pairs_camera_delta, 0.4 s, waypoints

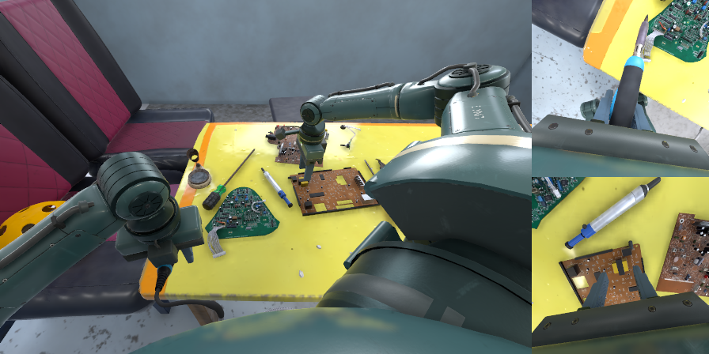R 122 -19 747, -1 71 70, -15 -69 70, 44. L -158 146 432, -4 65 75, 96 -18 20, 27. Base. Head -42 44. Camera 1167, 0 -72 -70

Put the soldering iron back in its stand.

R: position x=+0 y=+31 z=+30 rotation rx=-0.6 ry=+0.4 rz=-1.2 | L: position x=+0 y=+0 z=+0 rotation rx=+0.0 ry=+0.1 rz=-0.1 grip=-26
